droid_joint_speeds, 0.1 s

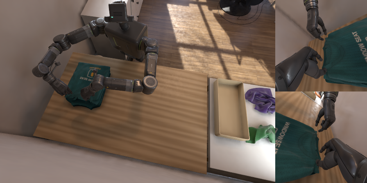R joints 100 31 -73 59 113 -81 -53, 622 -147 142, 0 5 -100, 14 99 5, 15, tips 15 25 124, 15 68 126, 6 43 74, -10 40 66, -22 39 60. L joints 104 28 -82 90 84 -62 16, 576 6 142, 3 -4 -100, -66 75 -5, 16, tips 15 -25 124, 15 -69 126, 6 -44 75, -10 -40 66, -21 -39 60. Torso joints 179. Base. Camera 730 499 1070, -34 -21 -92, -49 87 -1

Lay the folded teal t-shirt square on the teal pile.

[-0.12, -0.14, 0.07, -0.29, 0.09, -0.13, -0.48, 0.84, 0.000, 0.000, 0.000, 0.000, 0.000, 0.000, 0.000, 0.000, 0.000, 0.000, 0.000, 0.000, 0.000, 0.000, 0.000, -0.11, -0.01, -0.03, -0.14, 0.19, 0.15, -0.50, 0.83, 0.000, 0.000, 0.000, 0.000, 0.000, 0.000, 0.000, 0.000, 0.000, 0.000, 0.000, 0.000, 0.000, 0.000, 0.000, 0.000, 0.000, 0.000, 0.00]
